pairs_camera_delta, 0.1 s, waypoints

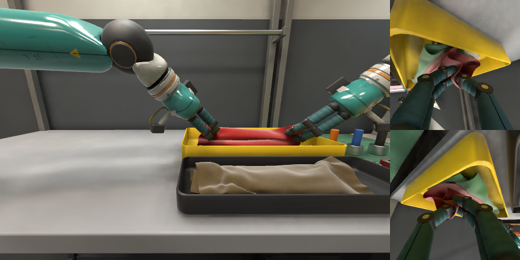R 251 8 344, -54 60 59, -58 25 -77, 0, tips 0 -2 145, 12 3 146, -12 5 148. L 35 3 354, 58 54 61, -51 -35 79, 0, tips 0 3 146, 12 -4 147, -12 -5 147. Base. Head 0 13. Camera 136, 0 -98 -22

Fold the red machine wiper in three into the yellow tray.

R: position x=+0 y=+0 z=+0 rotation rx=+0.2 ry=+0.0 rz=-0.1 grip=+1 thumb thumb_x=+0 thumb_y=+20 thumb_z=-12 index index_x=+0 index_y=-15 index_z=-8 middle middle_x=+0 middle_y=-18 middle_z=-10 | L: position x=-1 y=-1 z=+3 rotation rx=+0.3 ry=+0.1 rz=-0.1 grip=+1 thumb thumb_x=+0 thumb_y=-20 thumb_z=-12 index index_x=+0 index_y=+16 index_z=-8 middle middle_x=+0 middle_y=+17 middle_z=-8 | base forward=+0 left=+0 turn_left=+0.0 | head pan=+0.0 tilt=+0.1
